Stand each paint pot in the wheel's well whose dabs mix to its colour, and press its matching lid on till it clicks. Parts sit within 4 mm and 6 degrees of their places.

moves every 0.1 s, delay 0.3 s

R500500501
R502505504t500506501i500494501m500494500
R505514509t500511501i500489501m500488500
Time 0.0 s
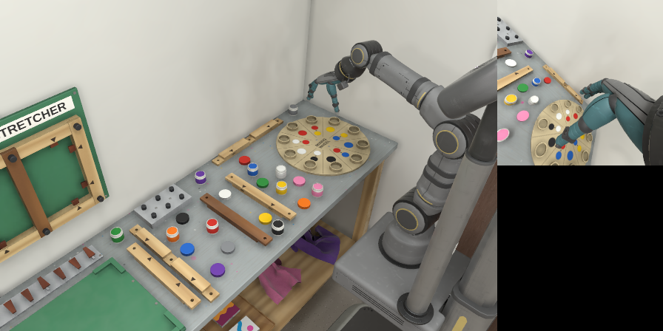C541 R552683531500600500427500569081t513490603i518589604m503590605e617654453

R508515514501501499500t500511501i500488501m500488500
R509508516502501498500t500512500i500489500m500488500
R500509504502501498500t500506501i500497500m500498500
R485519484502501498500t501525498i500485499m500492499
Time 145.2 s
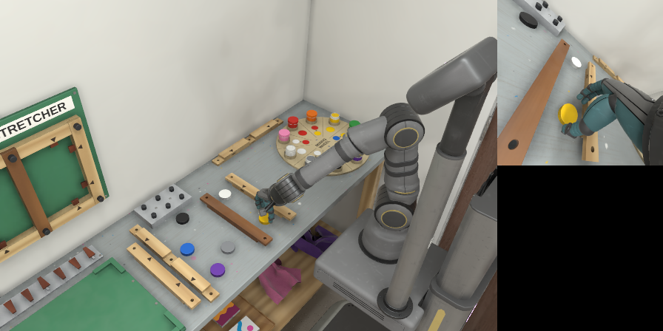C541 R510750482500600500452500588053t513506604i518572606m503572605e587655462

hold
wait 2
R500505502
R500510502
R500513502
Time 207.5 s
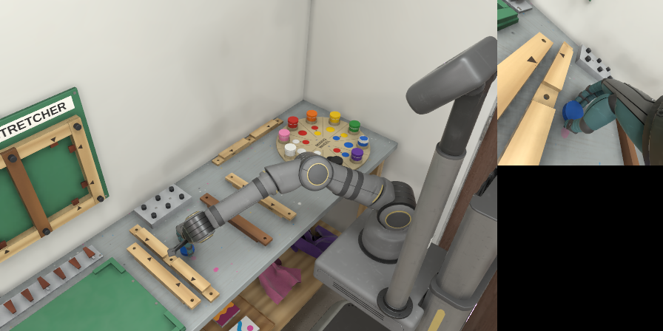C541 R454754453500600500453500588036t513514605i518563606m503563605e538689462

R538464530500510500500t501513498
R545474536500511500500t501515497i500489498
R550484540500511500500t501517496
R552491541500511499500t502519495i500487497m501494498e541467516
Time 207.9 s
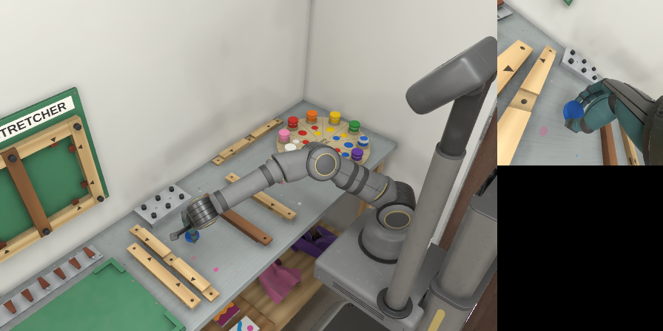C541 R461741459500600500461500592034t513516605i517562605m503562605e545679466

R554496542500511499500e542471512
R554499543500511499500m500493498
R554500543500512499500t501518496
R553500542500512499500
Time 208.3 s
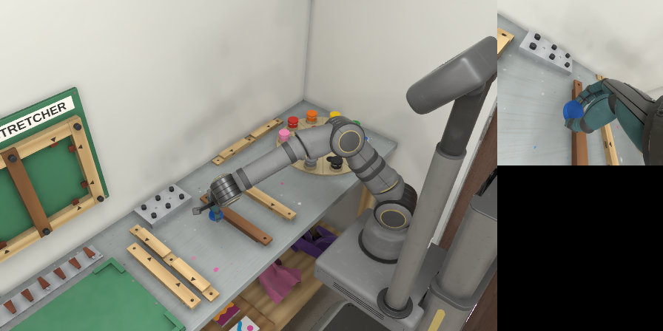C541 R479737473499600500474500596033t513516604i518562605m504562605e560666472

R553500542500511499500
R553500542500511500500
R553500542500511500500
R553499542500511499500
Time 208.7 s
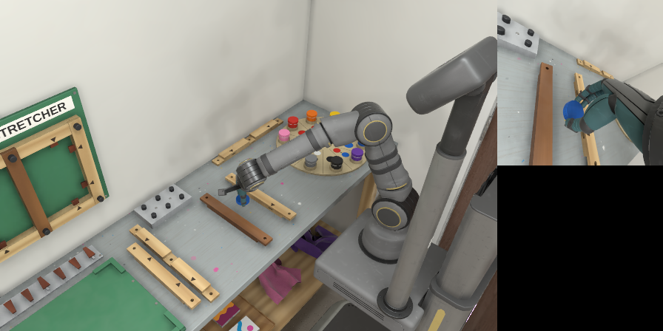C541 R497737489500600500487500599033t513516604i518562605m503562605e575658471

R552499542500511499500
R552500541500511499500
R552500541500511500500
R552500541500511500500
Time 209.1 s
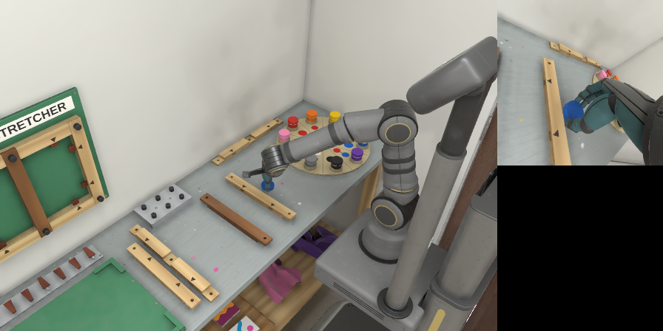C541 R516737505500600500501500600033t513516604i518562605m503562605e587655465

R552500541500511500500
R552500542500511499500
R552500542500511499500
R552500541500511499500
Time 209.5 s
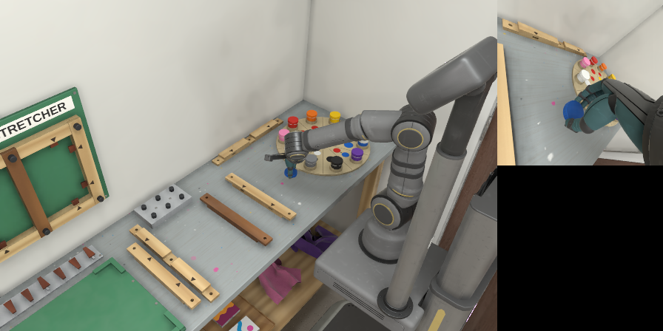C541 R534737520499600500515500599033t513516604i518562605m503562605e594654460

R552499541500511500500
R552499541500511500500
R553500541501511500500
R552500541501511499500
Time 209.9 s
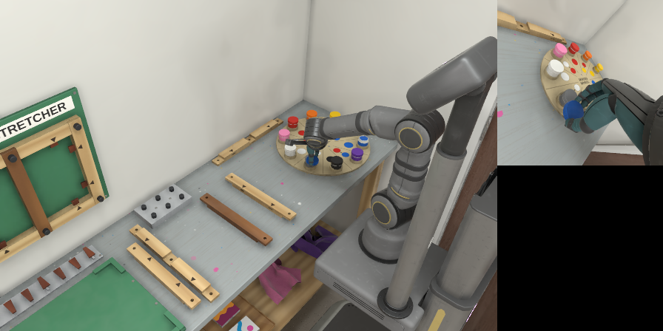C541 R553737535500600499528501596033t513516604i518562605m503562605e596654459

R552500541501511499500
R552500542500511499500
R552500542500511500500
R552500541500511500500
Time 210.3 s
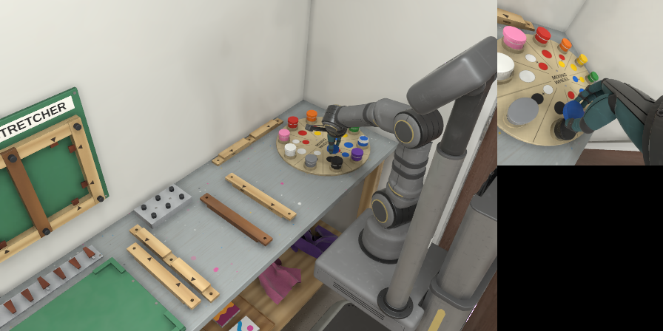C541 R571737551500600500541500591033t513516604i518562605m503562605e595654464

R551501540501511500500
R548504537501510499500
R534512527501508499500
R520518516
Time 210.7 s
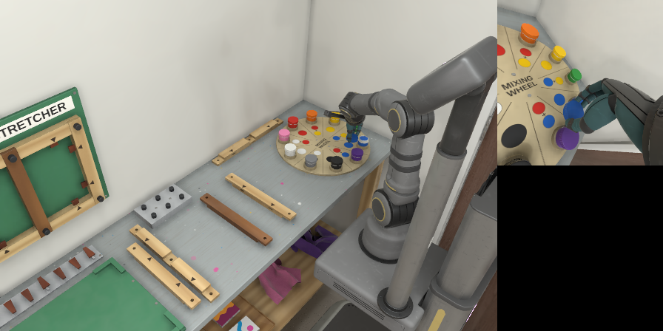C541 R590737566500600499553501585033t513516604i518562605m503562605e594655474

R507516507500502500500
hold
hold
hold
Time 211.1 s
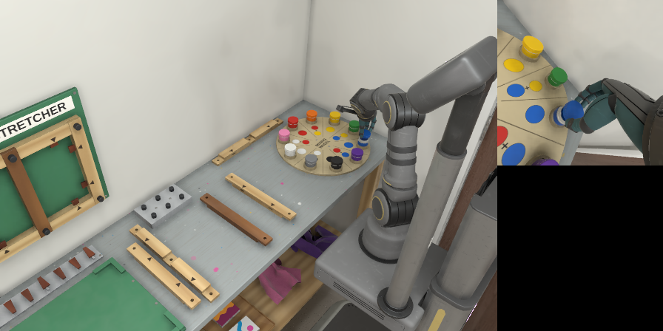C541 R599742573500600499559500580033t513516604i518562605m503562605e593657483

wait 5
R499501500t502518496i498488498m501493498
R498504500
R498506500
R499506500
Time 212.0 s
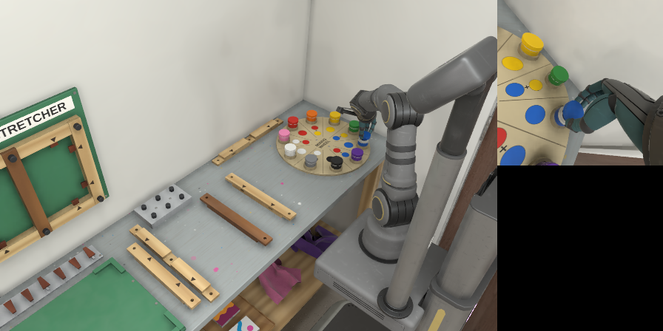C541 R599743574500600500560500580033t513516604i518562605m503562605e593657483

R500506500
R500505500
R500504500t501509499i500494499m501496499
Rt499500500i500499500m500499500
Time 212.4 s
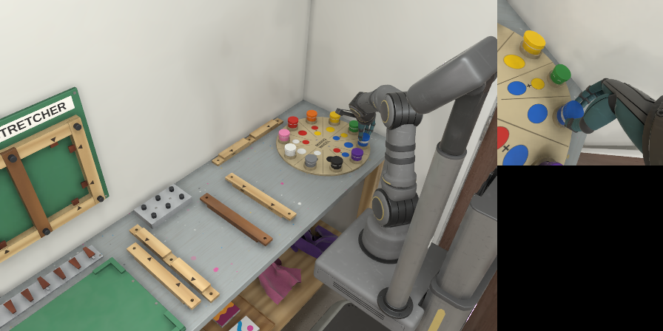C541 R599745573500600500559500580033t513516604i517562606m503562605e592658484

Rt500499500i500501500m500501500
Rt500499500i500502500m500502500
Rt500499500i500503500m500503500
Rt500498500i500503500m500503500
